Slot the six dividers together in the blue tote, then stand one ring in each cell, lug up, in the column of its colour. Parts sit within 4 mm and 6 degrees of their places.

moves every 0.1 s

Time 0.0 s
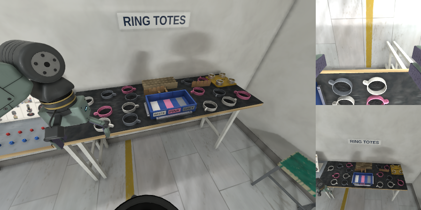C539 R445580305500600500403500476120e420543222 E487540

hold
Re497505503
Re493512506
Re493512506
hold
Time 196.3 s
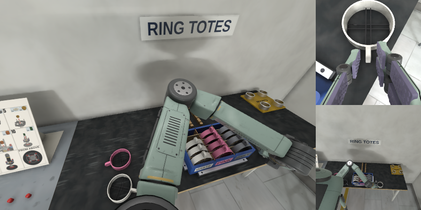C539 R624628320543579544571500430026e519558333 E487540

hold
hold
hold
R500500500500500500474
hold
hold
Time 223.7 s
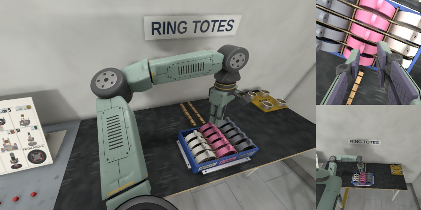C539 R564590338513599491420505440026e468547326 E487540

B499534500
B499537500
R499500500 B499539500
B499539500
B499538500
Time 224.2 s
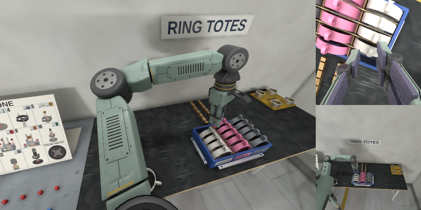C539 R563590338513599491420505440026e468547326 E487540

B499537501
B499535501
B499530500
B499525500
B499517500
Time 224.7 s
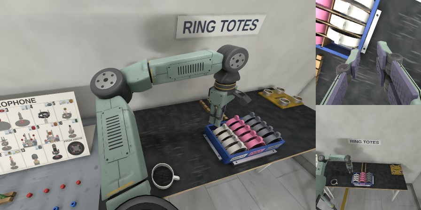C539 R564590338513599491420505440026e469547326 E487540

B500511500
hold
hold
hold
hold
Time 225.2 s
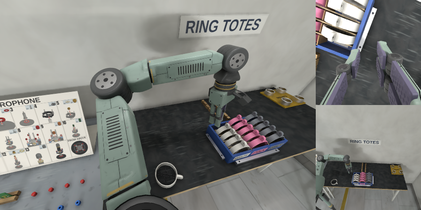C539 R563590338513599491420505440026e468547326 E487540

hold
E497502
E482515
E462531
E450542
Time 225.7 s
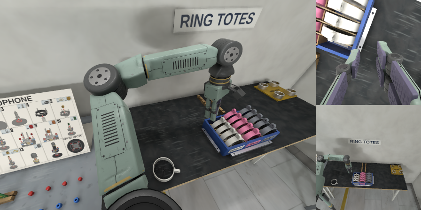C542 R557589342514599492424505435026e462546324 E483543

E458535
hold
hold
hold
hold
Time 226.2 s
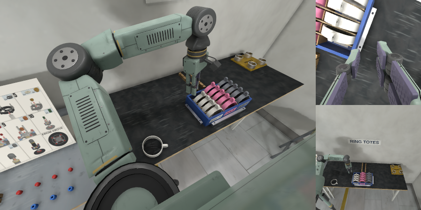C549 R540587350515599494434505425026e449543319 E475550

hold
hold
R496505493502497503500
R491510485505493507500e494498495
R484516475509488512500e494496494
R479521467510484516500e498492495
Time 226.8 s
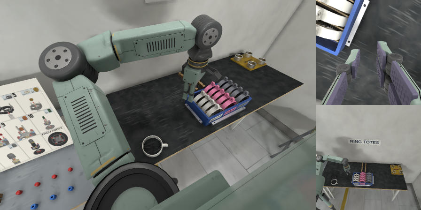C549 R535592342502600504444504417026e447542317 E475550

R477523462510482519500e506487497
R476524460510481521500e515489504
R475525460508480522500e524490509
R475525460506480523500e531484509
R475525459504480523500e537492514
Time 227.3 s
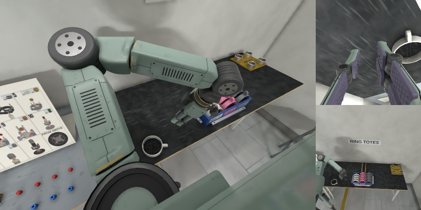C549 R522605320459591512475502403026e456535319 E475550

R477523459503480523500e538503519
R479522463501482521500e537505517
R481519467500484519500e533503513
R486513475500487514500
R491508484499492508500
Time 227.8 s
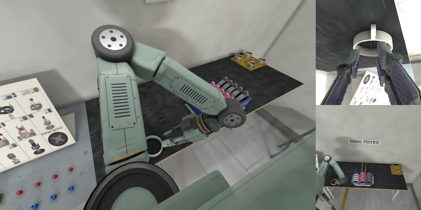C549 R512615303431572498503501400026e473536327 E475550

R496504492499496504500
hold
hold
hold
R500505500
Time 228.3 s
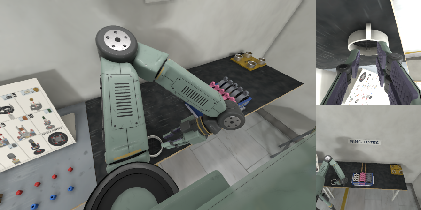C549 R512616302429571497505500400026e475537327 E475550

R500511500
R499516500
R499517500
R500514500
R500510500
